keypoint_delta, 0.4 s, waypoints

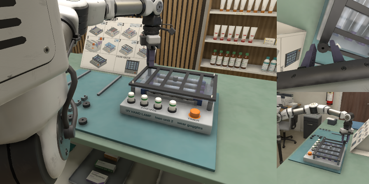R 54 278 786, 0 100 0, 19 0 -98, 35. Base. Camera 394, 0 48 88, 100 -1 0

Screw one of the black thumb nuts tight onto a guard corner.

R500500500492500490509500510 B500500500
